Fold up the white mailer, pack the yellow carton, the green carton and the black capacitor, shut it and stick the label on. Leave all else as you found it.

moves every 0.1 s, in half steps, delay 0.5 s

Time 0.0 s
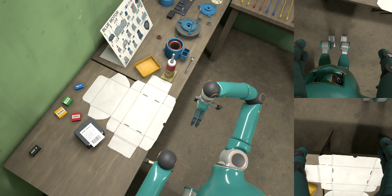C562 R581775376499600500466500406126t500425646i512574647m488574647e646752387 L531775300500600499534500594126t500575645i512426647m488426647e501735235

hold
R500496500 L500496500
R500488500e500490500 L500486500e498496504
R500476500e503476499 L502474501e500488504
R501464498e503464499 L502464501e503476504
R503454499e500460500 L501456498e505468503
R500448500501500503500e498456499 L501448498501500503500e506464501
R500450500e501456498 L500450500e506462501
R500454500e501456498 L500454500e507460499
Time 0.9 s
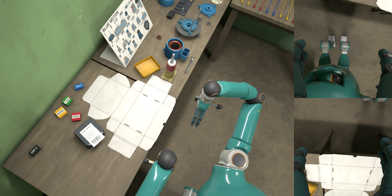C562 R581772376499600500466500406126t500425646i512574647m488574647e646749387 L531772300500600500534500594126t500575645i512426647m488426647e501733235

R502458501e501456498 L500458500e507462499
R500462500e500460500 L500462500e507462499
R500460500e502460501 L502458501e508458497
R501456498e503456499 L503456499e509456496
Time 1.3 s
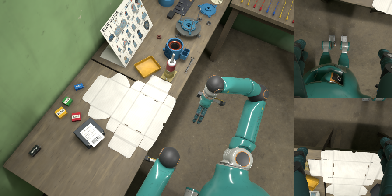C562 R581761376498600501466500406126t500425646i512574647m488574647e646740387 L531761300499600500533500594126t500575645i512426647m488426647e502725236

R503456499e503456499 L501454498e512456495
R503458499e503458499 L500456500e512456495
R500458500e502460501 L502458501501500503500e513454493
R500456500501500503500e502458501 L500458500e515452492
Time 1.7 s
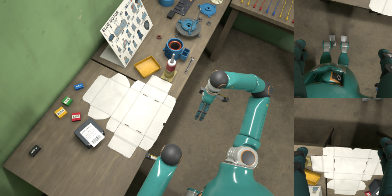C562 R581752376498600501466500406126t500425646i512574647m488574647e646731387 L532752300499600500533501594126t500575645i512426647m488426647e504717235

R500454500e503456499 L500456500e518450491
R500460500500500500500e504456497 L500460500e518454491
R500466500e504458497 L500466500e518462491
R498468499e506454496 L500468500e520464492
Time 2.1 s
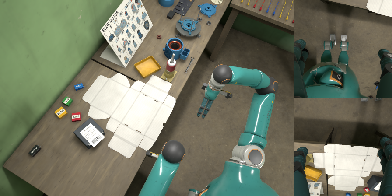C562 R582742376498600501466500406126t500425646i512574647m488574647e647721387 L532742300498600500533500594126t500575645i512426647m488426647e507707234

R497474501500500500500e511446492 L497476501499500497500e523464489
R496490503499500497500e508460493 L495490502e518480491
R495502502e498484499 L495504502499500497500
R495504502499500497500 L496508503499500497500
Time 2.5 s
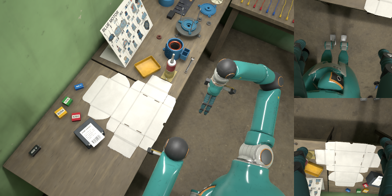C562 R582733376497600501466500406126t500425646i512574647m488574647e647712386 L532733300498600500533501594126t500575645i512426647m488426647e511697232

R499500502 L497500501
hold
hold
E503501
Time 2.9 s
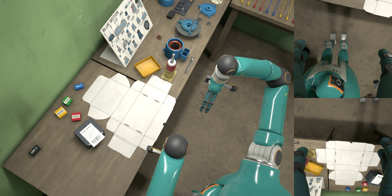C562 R581730376499600501466500406126t500425646i512574647m488574647e649704385 L531730300500600499534501594126t500575645i512426647m488426647e514692231

E520508
E551520
E585534
E611544
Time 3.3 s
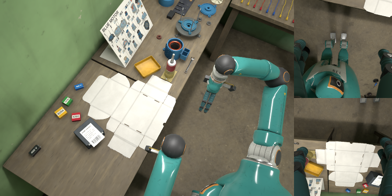C562 R581730377499600500466500406126t500425646i512574647m488574647e648704385 L531731300500600499533500594126t500575645i512426647m488426647e514693231

E621548
E614545
E589535
E554521
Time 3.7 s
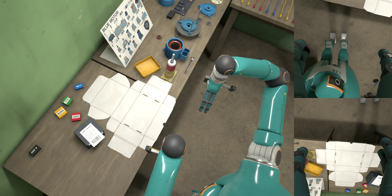C562 R581730377499600500466500406126t500425646i512574647m488574647e648704385 L531731300500600499533500594126t500575645i512426647m488426647e514693231

hold
hold
hold
hold
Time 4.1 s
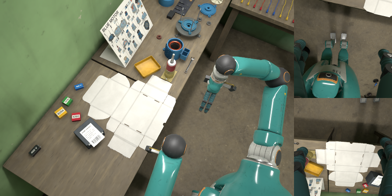C562 R581730377499600500466500406126t500425646i512574647m488574647e648704385 L531731300500600499533500594126t500575645i512426647m488426647e514693231

hold
hold
hold
B500498499
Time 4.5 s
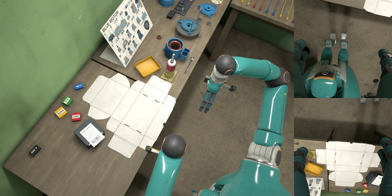C562 R581730377499600500466500406126t500425646i512574647m488574647e648704385 L531731300500600499533500594126t500575645i512426647m488426647e514693231

B500494499
B500489498
B500485497
B501482496
B501478495
B500475494
B500472493
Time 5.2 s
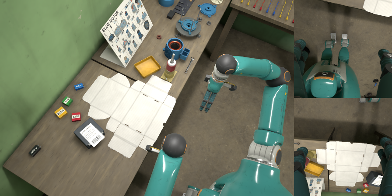C562 R582730378499600501465500406126t500425646i512574647m488574647e650704387 L532730302500600500534500594126t500575645i512426647m488426647e515693233

B501469493
B501467493
B501465492
B500464492
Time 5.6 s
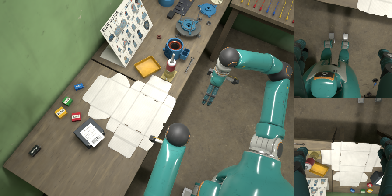C562 R587730388499600501464500407126t500425646i512574647m488574647e654704396 L535731312500600500535500594126t500575645i512426647m488426647e517693243

B500462491
B500462491
B501462491
B501462492
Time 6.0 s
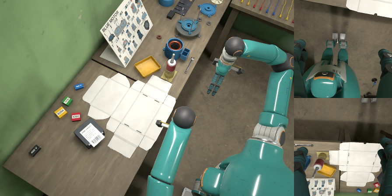C562 R594730402499600500462500408126t500425646i512574647m488574647e662704408 L541731328500600500537500593126t500575645i512426647m488426647e522693259

B501462492
B501464492
B500466492
R499500498 B500468492
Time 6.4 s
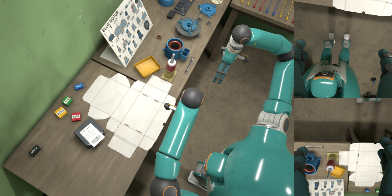C562 R604730418499600500459500409126t500425646i512574647m488574647e672704422 L549730345500600499540501592126t500575645i512426647m488426647e527693277

B501470493
B501472494
B500475495
B500479495
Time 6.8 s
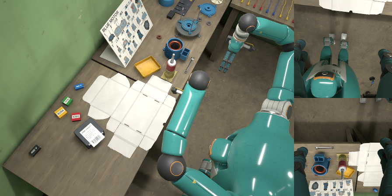C562 R613730433499600500457500410126t500425646i512574647m488574647e681704435 L557730362500600499542501591126t500575645i512426647m488426647e533693294

B500483496
B501487497
B501491498
B500495499
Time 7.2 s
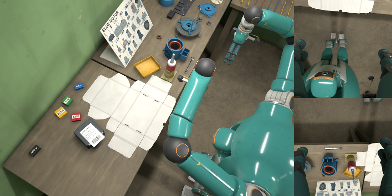C562 R621730445499600500456500410126t500425646i512574647m488574647e689704446 L563731374500600499544501590126t500575645i512426647m488426647e538693307

hold
hold
hold
hold
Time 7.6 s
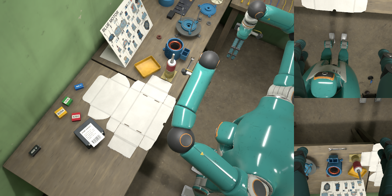C562 R625730450499600500455500411126t500425646i512574647m488574647e693704451 L566730381500600499545501590126t500575645i512426647m488426647e541693314

hold
hold
hold
hold
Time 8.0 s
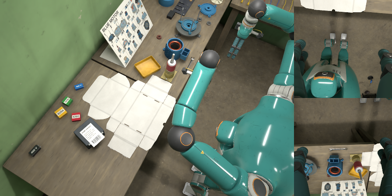C562 R625730450499600501455500411126t500425646i512574647m488574647e693704451 L566730380500600500545500590126t500575645i512426647m488426647e541693314

hold
L504502503500498496500
L508506503502496490500
L513508504502496486500e495506494
L517508507503494480500e494504492
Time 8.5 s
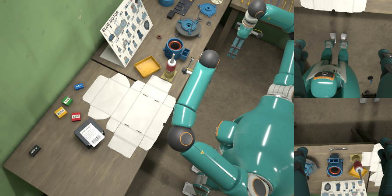C562 R625730450499600500455500411126t500425646i512574647m488574647e693704451 L566730381500600500545500590126t500575645i512426647m488426647e541693314

L522508509505490475500e491508491
L526510511505486470500e488516490
L530508514504482464500e487516488
L532504515504480460500e484518486
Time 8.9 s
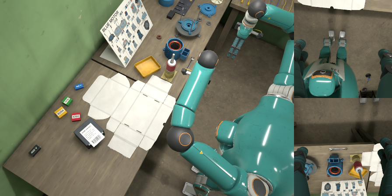C562 R625730450499600500455500411126t500425646i512574647m488574647e693704451 L568732381506600500542497590126t500575645i512426647m488426647e540694313

L532498519504476455500e483522484
L532490524503472449500e482524482
L529480530503466445500e483524480
L522476534501462439500e480532479
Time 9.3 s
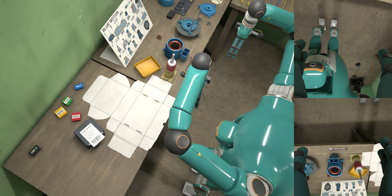C562 R625730450499600501455500411126t500425646i512574647m488574647e693704451 L574733384527596506531486594126t500575645i512426647m488426647e538696311

L511464539500458435500e481530476
L494460546497452432500e479534472
L474454551494448427500e481536471
L450452557491444424500e483536471
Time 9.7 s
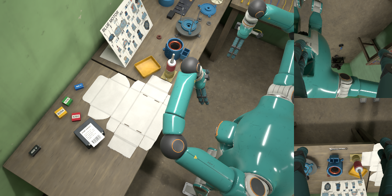C562 R625730450499600500455500411126t500425646i512574647m488574647e693705451 L582731389558580517503477597126t500575645i512426647m488426647e534701308

L425454560487440421500e484536468
L398466559484436416500e483540466
L368480554481434413500e484542463
L341502545477432411500e485542463
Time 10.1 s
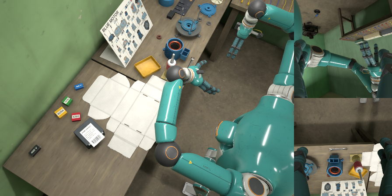C562 R625730450499600500455500411126t500425646i512574647m488574647e693704451 L582722400580544541460489591126t500575645i512426647m488426647e530708302

L321528532473430408500e486542460
L308550510471430403500e488544454
L308560481473438390500e492548448
L316558452483448374500e493550443
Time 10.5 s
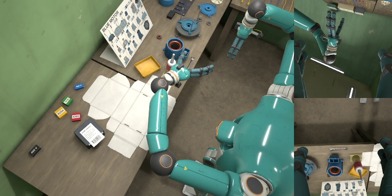C562 R625730450499600500455500411126t500425646i512574647m488574647e693704451 L560713413567505574429535561126t500575645i512426647m488426647e527716295

L326558427493456362500e497552437
L339566413502460358500e500552435
L363564419510464360500
L397558447514470369500
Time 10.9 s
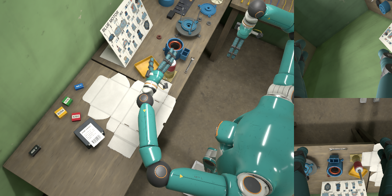C562 R625730450499600500455500411126t500425646i512574647m488574647e693704451 L518722416519491598458589516126t500575645i512426647m488426647e524725286

L431542483517476379500
L459534512519482383500
L477534521518486385500
L491534522517488388500
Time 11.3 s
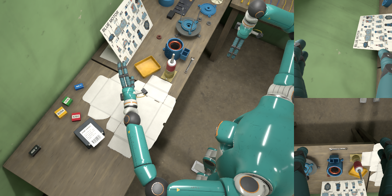C562 R625730450499600500455500411126t500425646i512574647m488574647e693704451 L483736399478494597553583517126t500575645i512426647m488426647e524735273

L503542523514490390500
L510558520496492408500
L508568507472496445500
L503570492457500477500
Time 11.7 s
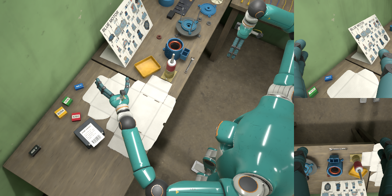C562 R625730450499600500455500411126t500425646i512574647m488574647e693704451 L472745399465509593594509534126t500575645i512426647m488426647e525738277

L498570479451502491500
L498562470450502494500e501482524
L499552462452500493500e501488524
L497546459456498493500e502486521
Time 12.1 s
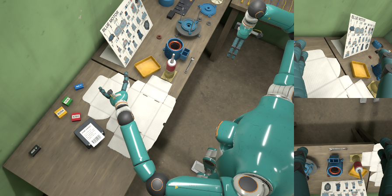C562 R625730450499600501455500411126t500425646i512574647m488574647e693704451 L473757402472534590577453542126t500575645i512426647m488426647e525740284

L498538456461498493500e504482521
L500532455462498492500e504484521
L501524457465498493500e503486519
L502522459468496494500e502490517
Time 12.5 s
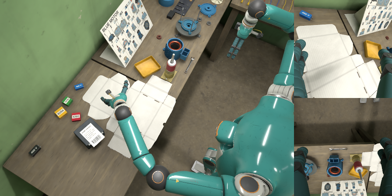C562 R625730450499600500455500411126t500425646i512574647m488574647e693704451 L473772395476565572575465556126t500575645i512426647m488426647e525736289

L501514462470496495500e501488515
L502510463475496495500e503490514
L502508468479496495500e504494512
L503500474482498496500
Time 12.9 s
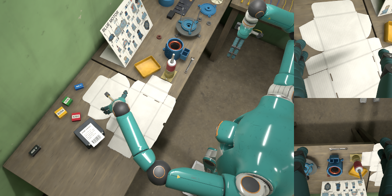C562 R625730450499600500455500411126t500425646i512574647m488574647e693704451 L473780385479583551573478565126t500575645i512426647m488426647e526733293

L503506479485498497500
L501502484490498498500
L501500488493498499500
hold
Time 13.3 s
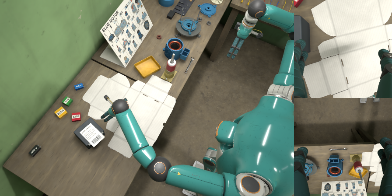C562 R625730450499600501455500411126t500425646i512574647m488574647e693704451 L473782377481592534570488571126t500575645i512426647m488426647e526731295

hold
L500502500
hold
hold
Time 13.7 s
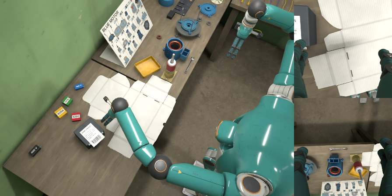C562 R625730450499600500455500411126t500425646i512574647m488574647e693704451 L474782373482595526569493572126t500575645i512426647m488426647e527730296

hold
R499500498498500501500
R496502496496498504500
R490504494492496506500
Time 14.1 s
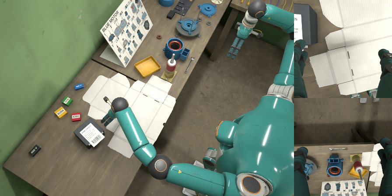C562 R625730450499600500455500411126t500425646i512574647m488574647e693704451 L474783373482595525569494572126t500575645i512426647m488426647e527730297

R486506489490494507500
R482506487488494511500
R478504482484492517500
R474502480479492520500e504518504
R469502478476490523500e504520504
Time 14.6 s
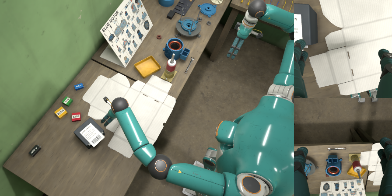C562 R624731449497600497456496410126t500425646i512574647m488574647e693705451 L474783373482595525569494572126t500575645i512426647m488426647e527730297

R462498474475490526500e505520504
R459492472472490530500e505526506
R453488470468490534500
R449480470465492538500
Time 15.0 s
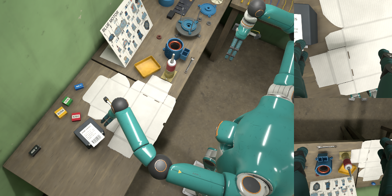C562 R619731446486598485462481409126t500425646i512574647m488574647e694707451 L474783373482595525569494572126t500575645i512426647m488426647e527730296

R446474474464494540500e504534507
R443462475464496543500e498538510 L500500500
R441452481461498547500e496536509
R438446489460502549500e494538510
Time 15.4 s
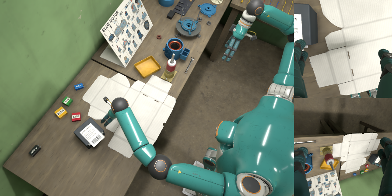C562 R609730439468588464477456413126t500425646i512574647m488574647e695711452 L474783373482595525569494573126t500575645i512426647m488426647e527730296

R436442499457506549500e488546513
R435432508456510549500
R433434523455514548500
R431432537453518544500
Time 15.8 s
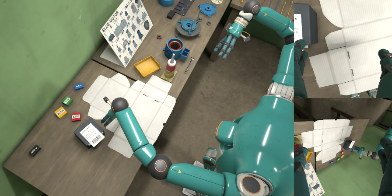C562 R596721433446560442498430429126t500425646i512574647m488574647e695718454 L474782373482595525569494572126t500575645i512426647m488426647e527729296

R431440549453522540500e466542513
R427450559452528533500e465538511
R420464568451532527500e456536511
R414482573453534517500e447536511
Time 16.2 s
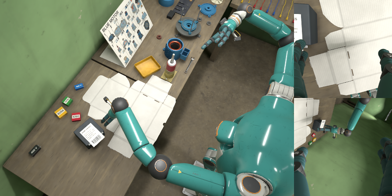C562 R582706435427516433523414454126t500425646i512574647m488574647e691727456 L474783373482595525569494573126t500575645i512426647m488426647e527730296

R407504572454534506500e443530511
R399528567455534496500e437524509
R394550556458532488500e434518507
R392568539464530478500e430512504
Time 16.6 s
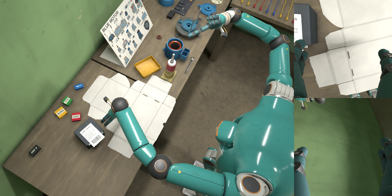C562 R566694447417474450540411480126t500425646i512574647m488574647e682735459 L474782373482595525569494573126t500575645i512426647m488426647e527730296

R387594521468528464500
R390608500474524457500e424500500
R399618477481518449500e423492499
R413628461486512442500e423486494
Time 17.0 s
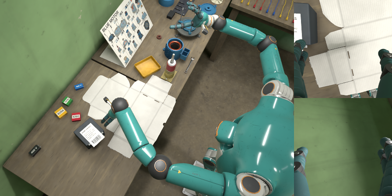C562 R544698463409464482537407500126t500425646i512574647m488574647e669740461 L474782373482595525569494573126t500575645i512426647m488426647e527729296

R432630454484510437500e427480492
R460610464475512438500e436478490
R487590484460520444500
R507558501445530454500
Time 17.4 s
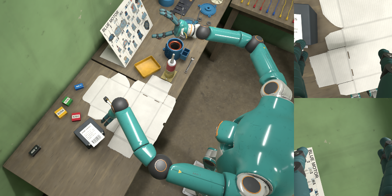C562 R520721464400491504509402515126t500425646i512574647m488574647e652740461 L474783373482595525569494573126t500575645i512426647m488426647e526730296

R518548509434538459500
R518538509431542461500e462502488
R507532496431544461500e445498481
R489528483440542461500e430486473
